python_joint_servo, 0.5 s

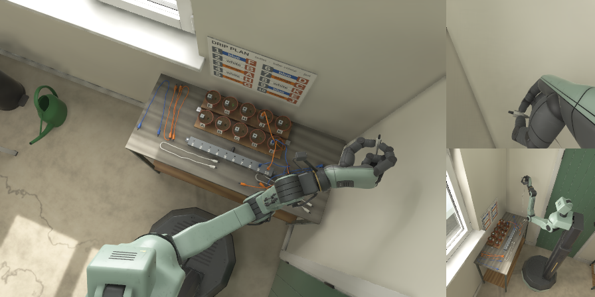R joints 41 56 122 -11 -75 65, 584 -437 722, 95 -31 -8, -24 -85 47, 1, tips 21 41 129, 25 67 131, 8 54 76, -14 52 68. Torso joints 566. Base. Camera 231 -148 1519, 22 10 -97, 38 -92 0
arm.servo_j([0.711, 0.979, 2.122, -0.185, -1.305, 1.127])
arm.gripper.move(0.001)
arm.move_thumb(0.021, 0.041, 0.129)
arm.move_index(0.025, 0.067, 0.131)
arm.move_middle(0.008, 0.054, 0.076)
arm.move_ring(-0.014, 0.052, 0.068)
torso.move(0.566)
base.move(0.000, 0.000, 0.000)

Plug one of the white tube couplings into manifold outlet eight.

arm.gripper.move(0.000)
arm.move_thumb(0.022, 0.047, 0.126)
arm.move_index(0.025, 0.062, 0.129)
